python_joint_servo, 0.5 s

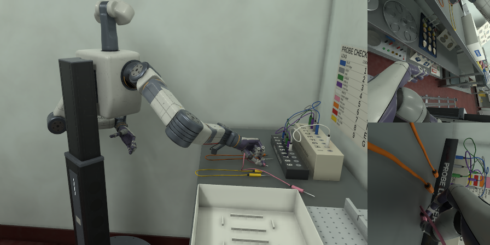R joints -42 66 13 117 -9 -51 26, 413 -568 15, 16 -78 -61, 98 20 0, 0, tips 16 37 124, 16 59 125, 6 44 64, -10 42 57, -22 41 52. L joints -35 16 -11 125 79 -93 18, 98 27 15, -83 -56 -4, -51 73 46, 96, tips 15 12 123, 21 -106 124, 4 -106 125, -13 -107 122, -28 -104 102. Torso joints 769. Base. Camera -656 -1246 591, 64 70 -31, 74 -67 1
right.servo_j([-0.741, 1.152, 0.221, 2.043, -0.159, -0.896, 0.457])
right.gripper.move(0.000)
right.move_thumb(0.016, 0.037, 0.124)
right.move_index(0.016, 0.059, 0.125)
right.move_middle(0.006, 0.044, 0.064)
right.move_ring(-0.010, 0.042, 0.057)
right.move_little(-0.022, 0.041, 0.052)
left.servo_j([-0.603, 0.282, -0.200, 2.182, 1.374, -1.619, 0.312])
left.gripper.move(0.096)
left.move_thumb(0.015, 0.012, 0.123)
left.move_index(0.021, -0.106, 0.124)
left.move_middle(0.004, -0.106, 0.125)
left.move_ring(-0.013, -0.107, 0.122)
left.move_little(-0.028, -0.104, 0.102)
torso.move(0.769)
base.move(0.000, 0.000, 0.000)

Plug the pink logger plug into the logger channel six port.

right.servo_j([-0.745, 1.155, 0.222, 2.050, -0.156, -0.906, 0.452])
right.gripper.move(0.004)
right.move_thumb(0.015, 0.032, 0.124)
right.move_index(0.015, 0.063, 0.125)
right.move_middle(0.006, 0.043, 0.070)
right.move_ring(-0.010, 0.040, 0.062)
right.move_little(-0.021, 0.039, 0.057)
